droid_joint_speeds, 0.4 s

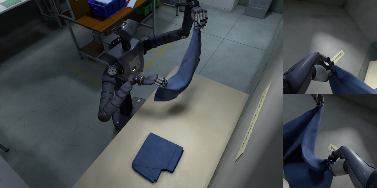R joints 57 56 -33 143 -157 61 -122, 499 -140 1233, 80 32 -50, 47 18 87, 0, tips 17 47 121, 21 60 125, 3 60 125, -12 54 122, -27 57 109. L joints 111 27 -29 73 79 -81 7, 544 133 1519, 49 -51 -71, -52 48 -70, 0, tips 21 -46 122, 31 -56 126, 4 -49 123, -13 -49 122, -27 -51 109. Torso joints 667. Base. Camera 931 -851 2147, -43 47 -77, 79 61 -7

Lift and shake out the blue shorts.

[0.00, -0.01, 0.00, 0.01, -0.03, 0.03, 0.01, 1.00, 0.000, 0.000, 0.000, 0.000, 0.000, 0.000, 0.000, 0.000, 0.000, 0.000, 0.000, 0.000, 0.000, 0.000, 0.000, 0.01, 0.00, 0.00, 0.01, -0.02, 0.01, -0.02, 1.00, 0.000, 0.000, 0.000, -0.001, 0.003, 0.000, 0.000, 0.000, 0.000, 0.000, 0.000, 0.000, 0.000, 0.000, 0.000, 0.000, 0.000, 0.000, 0.000]
